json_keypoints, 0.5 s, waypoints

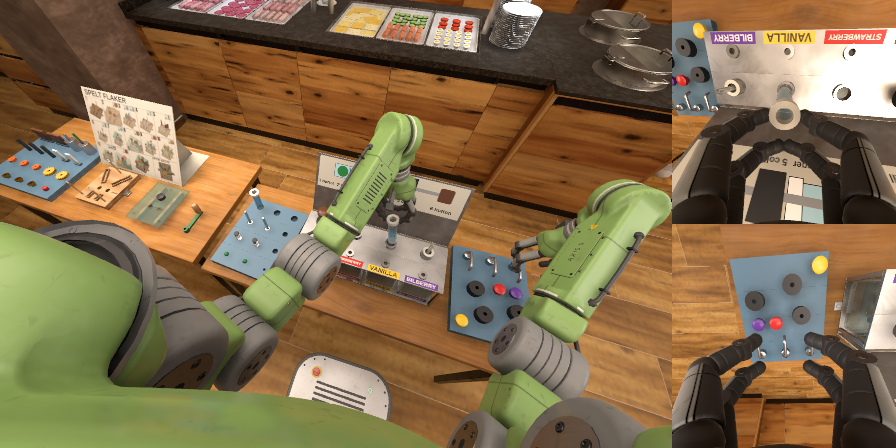R 494 -380 236, 0 0 -100, 4 100 0, 46, tips 18 -31 147, 18 31 146, -18 31 146, -18 -31 146. L 539 -20 261, 0 -16 -99, 4 99 -16, 28, tips 18 22 146, 18 -21 146, -18 -6 141, -18 7 141. Base. Camera 102 18 836, 52 16 -84, 28 -96 0
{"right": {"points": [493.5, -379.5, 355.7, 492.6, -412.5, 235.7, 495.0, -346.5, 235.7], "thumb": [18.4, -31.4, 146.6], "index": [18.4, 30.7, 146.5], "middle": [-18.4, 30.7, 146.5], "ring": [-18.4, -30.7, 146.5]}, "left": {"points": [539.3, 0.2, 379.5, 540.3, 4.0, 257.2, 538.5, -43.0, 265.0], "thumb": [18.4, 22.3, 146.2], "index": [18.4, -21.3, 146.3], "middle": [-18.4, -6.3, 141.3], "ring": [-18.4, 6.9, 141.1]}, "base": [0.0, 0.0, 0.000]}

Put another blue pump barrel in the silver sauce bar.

{"right": {"points": [493.9, -380.0, 355.2, 493.0, -413.3, 235.2, 495.4, -347.1, 235.2], "thumb": [18.4, -31.2, 146.6], "index": [18.4, 31.4, 146.5], "middle": [-18.4, 31.4, 146.5], "ring": [-18.4, -31.4, 146.5]}, "left": {"points": [535.3, 6.0, 371.8, 535.2, 0.6, 250.8, 533.9, -31.5, 256.7], "thumb": [18.5, 8.6, 141.4], "index": [18.4, -1.4, 139.3], "middle": [-18.4, -4.3, 140.1], "ring": [-18.4, 5.1, 139.9]}, "base": [0.1, 0.1, 0.000]}
